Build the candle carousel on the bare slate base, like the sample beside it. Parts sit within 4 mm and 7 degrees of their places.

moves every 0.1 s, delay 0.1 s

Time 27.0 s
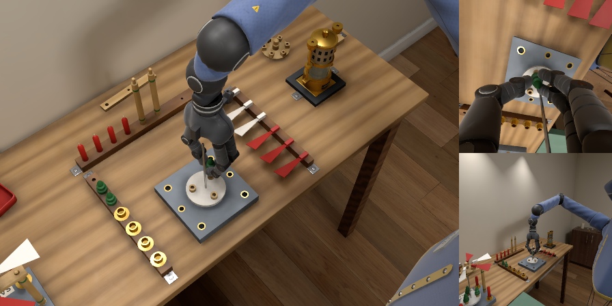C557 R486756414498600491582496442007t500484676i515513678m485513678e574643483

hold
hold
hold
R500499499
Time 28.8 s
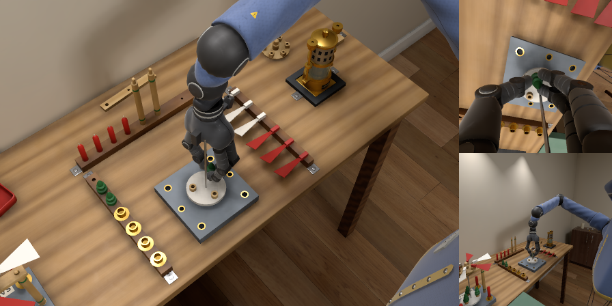C557 R486760413498600491582496443007t500484676i515513678m485513678e572645483

Rt500502499i500498499m500498499
Rt500499500i500499500m500499500
Rt500499500i500502500m500502500
Rt500498500i500503500m500503500
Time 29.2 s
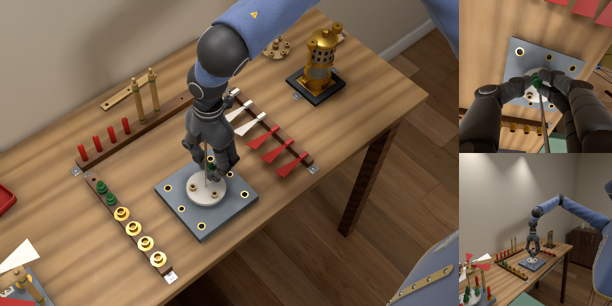C557 R486760413498600491582496443008t500483676i515513678m485513678e572645483

Rt500496500i500505500m500505500
Rt500492500i500510500m500510500
Rt500487500i500515500m500515500
Rm500512500
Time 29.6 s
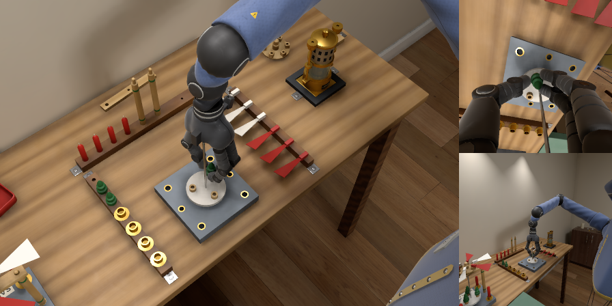C557 R486760413498600491582496443017t500479676i515518678m485518678e572645483

R500499499
Ri500503500
hold
hold
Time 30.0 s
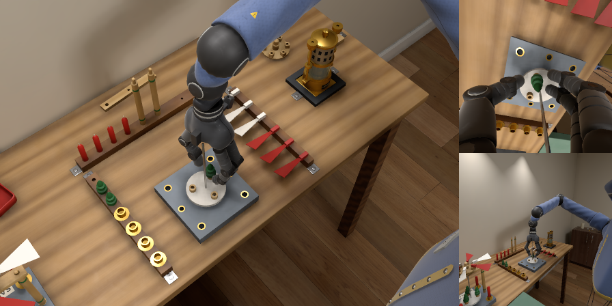C557 R486760413498600491582496443039t500468676i515530678m485530678e572645483

R500492498
R500480498
R502469504
R505465512
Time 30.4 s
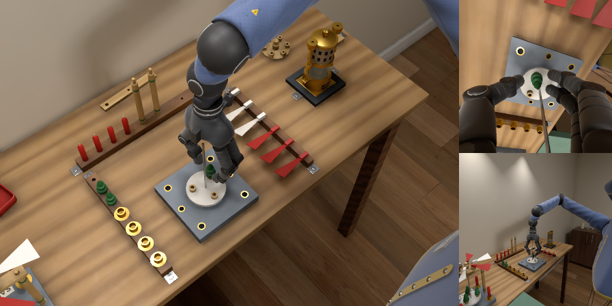C557 R486757414498600491582496443040t500468676i515530678m485530678e573643483

R502470525500497500500e521485503
R496481536500491500500e515490502
R481489532501484499500e497492494
R462491516501477499500e472490478
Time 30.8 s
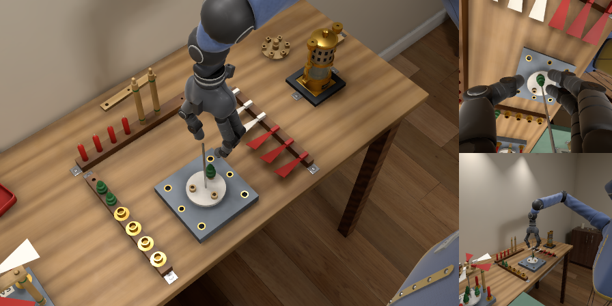C557 R486745424499600491585496448040t500468676i515531678m485530678e581637484

R450492499502472499500e456488465
R447492490503470500500e452487458
R448494486503470501500e452489455
R449496484503470501500e453492453
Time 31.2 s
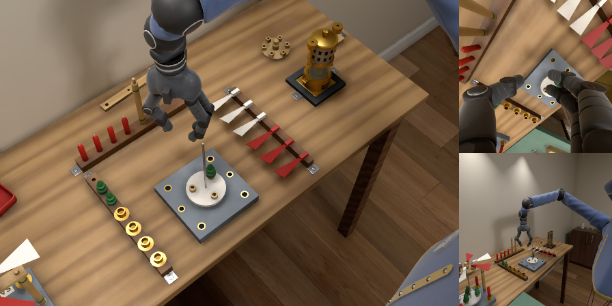C557 R467742427504600493598495483040t500468676i515531678m485530678e566632471

R450500481503470501500e453496451
R452504477502470501500e456499450
R454507472502470502500
R457510469502470502500
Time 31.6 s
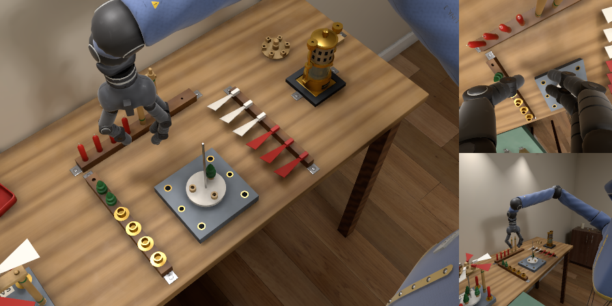C557 R446742420506600497596495527040t500468676i515531678m485530678e547629450

R460513468502471502500
R462517468502471502500
R470521473502474502500
R484526484501481502500
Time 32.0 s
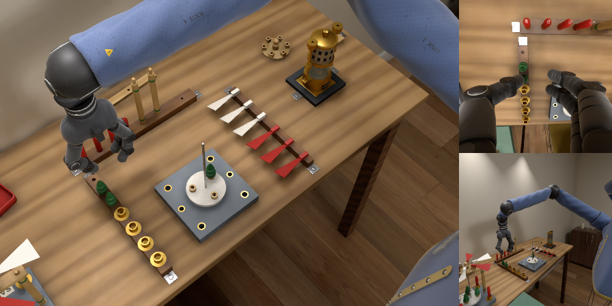C557 R429748407505600502576495565040t500468676i515531678m485530678e532631429

R495522494500489502500
R500512498
hold
hold
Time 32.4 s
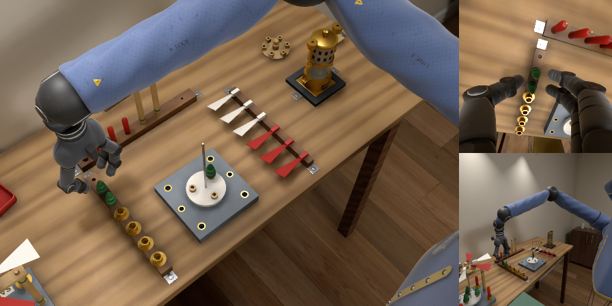C557 R424757403503600503562496578040t500468676i515531678m485530678e527635425

hold
hold
R501499500
hold
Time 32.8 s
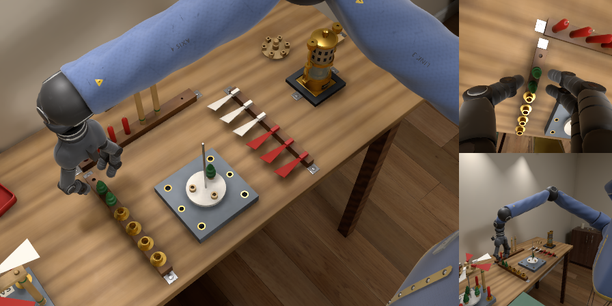C557 R424757403503600503562496578040t500468676i515531678m485530678e528635425

R501498500
hold
hold
R501499499
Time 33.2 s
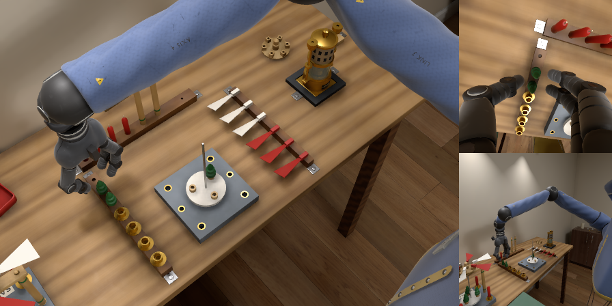C557 R425757403503600503562496578040t500468676i515531678m485530678e528635425

R501500499t500504500i500496500m500496500
R501507499i500495500m500495500
R500514499501500500500t500504500i500495500
R500519499t500504500i500495500m500495500
R501518499t500504500i500495500m500495500
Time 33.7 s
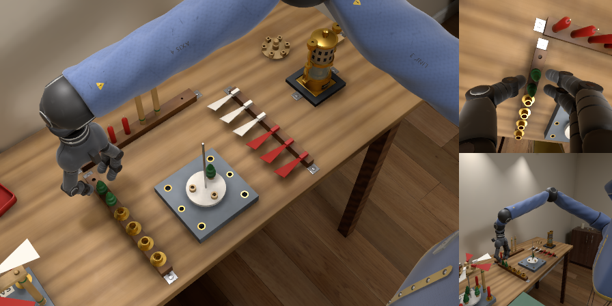C557 R424761403503600504562495578031t500472676i515526678m485526678e527637426

R501514499t500504500i500495500m500495500
R501509499t500504500i500495500m500495500
R501504499t500504500i500495500m500495500
Rt500504500i500495500m500495500
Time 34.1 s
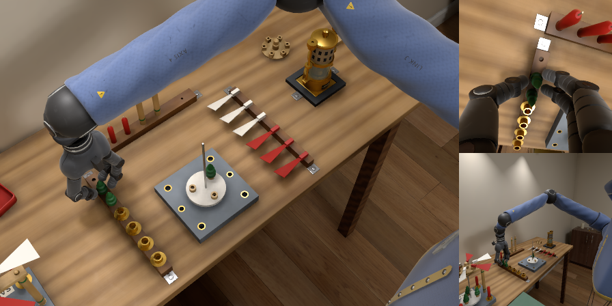C557 R425767403503600504562495578021t500477676i515520678m485520678e525640427

Rt500504500i500495500m500495500
Rt500504500i500495500m500495500
Rt500504500i500495500m500495500
Rt500504500i500495500m500495500
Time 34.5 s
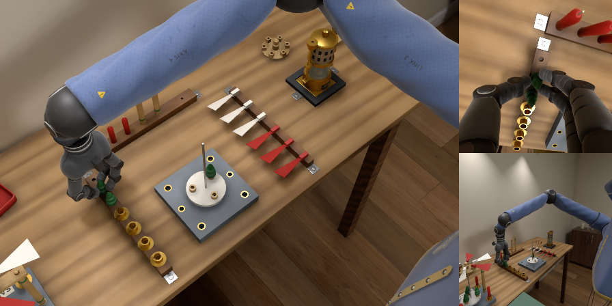C557 R425767403503600504562495578010t500482676i515515678m485515678e525640427

R500498499t500499500i500499500m500499500
R500493499t500503499i500498499m500498499
R501486499t500505498i500497498m500497498
R501478499500498500500
